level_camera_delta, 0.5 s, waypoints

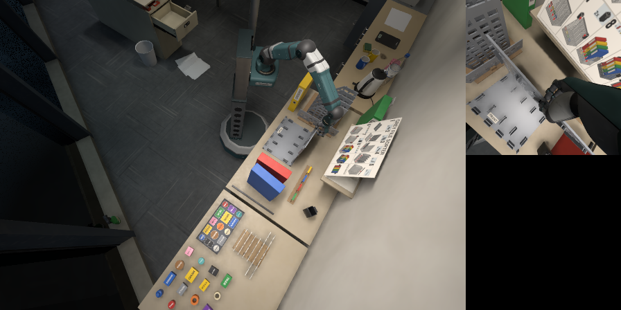R 546 1187 652, -53 79 31, 68 61 -40, 0, tips 20 61 115, 23 74 101, 4 75 106. Base. Camera 2286, 3 93 36, 100 -3 0

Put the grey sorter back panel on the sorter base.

R501509497499500500500t501508495i500498500m500499500 B500500500
